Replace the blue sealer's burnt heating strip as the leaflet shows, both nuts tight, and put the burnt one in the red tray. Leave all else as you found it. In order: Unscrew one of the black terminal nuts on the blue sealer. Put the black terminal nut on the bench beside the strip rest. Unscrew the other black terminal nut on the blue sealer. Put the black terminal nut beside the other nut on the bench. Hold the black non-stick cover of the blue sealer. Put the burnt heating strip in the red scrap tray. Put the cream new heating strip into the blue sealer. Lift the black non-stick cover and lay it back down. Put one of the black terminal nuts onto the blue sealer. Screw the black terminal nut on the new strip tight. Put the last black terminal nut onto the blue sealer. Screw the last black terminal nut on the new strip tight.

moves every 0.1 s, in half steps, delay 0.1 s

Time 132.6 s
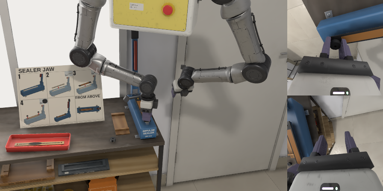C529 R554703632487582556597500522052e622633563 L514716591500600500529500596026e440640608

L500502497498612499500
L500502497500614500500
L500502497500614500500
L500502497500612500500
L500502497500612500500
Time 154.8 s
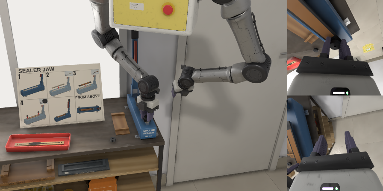C529 R555703632487582556597500522052e622632563 L514716591500600500579500438026e460629637

hold
hold
hold
L502500501500468500500
L501500498500424500500
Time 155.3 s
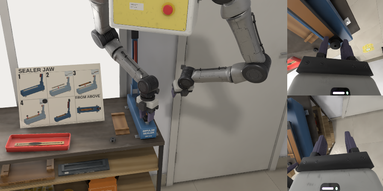C529 R555703632487582556597500522052e622633563 L514716591500600500579500439036e460629637

L497500497500396500500
L498500499500388500500
L502500501500388500500
L502502501501388498500
L500502500501388498500
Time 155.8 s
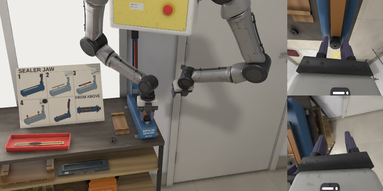C529 R555703632487582556597500522052e622632564 L514716591500600499598501519036e448635624

L498500499500388500500e468518435
L500500500500388500500
L503500500500388500500
L500502497500390500500
L498500499502390501500
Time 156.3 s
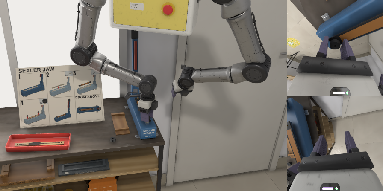C529 R555703632487582556597500522052e622632564 L514716591500600499535501593036e439640606

L500500500502388501500e491508426
L503500500500388500500
L503500500500388500500
L500500500500388500500
L500500500502388501500e509500419
